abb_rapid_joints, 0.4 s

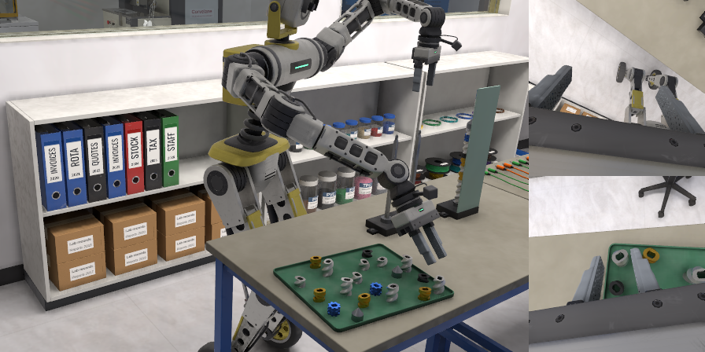R joints 82 37 -108 63 -124 39 62, 678 -315 88, 64 -13 -75, -19 -98 0, 36. L joints -19 126 29 110 123 -84 33, 378 317 333, 0 0 -100, 0 -100 0, 110. Torso joints 403. Base. Camera 1030 -1572 741, -51 78 -36, 83 56 4
T_ROB_R: MoveAbsJ [82.1,36.9,-107.9,62.8,-124.3,39.2,61.8], vmax, fine, tool0;
T_ROB_R: g_MoveTo 36.0;
T_ROB_L: MoveAbsJ [-19.4,125.8,28.8,109.5,123.3,-83.5,32.7], vmax, fine, tool0;
T_ROB_L: g_MoveTo 110.0;
Set_torso [403.2];
Set_base [0.0,0.0,0.0];

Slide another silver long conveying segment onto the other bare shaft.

T_ROB_R: MoveAbsJ [80.3,33.2,-107.1,54.2,-120.4,35.8,56.3], vmax, fine, tool0;
